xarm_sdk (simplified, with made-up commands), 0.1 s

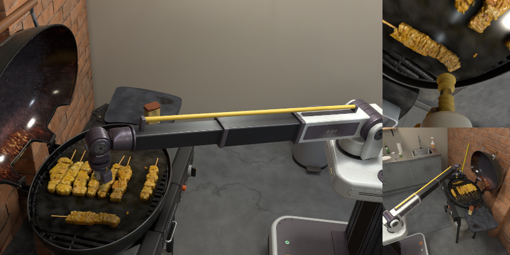R 957 468 142, 0 0 -100, -63 -77 0, 40. Camera 614 1554 1238, 5 -80 -60, -99 -10 5
arm.set_servo_cartesian([956.6, 468.1, 141.7, 180.0, -0.2, -39.4])
arm.set_gripper_position(850)

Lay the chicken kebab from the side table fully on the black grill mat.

arm.set_servo_cartesian([951.2, 465.9, 146.1, 179.9, -0.2, -39.4])
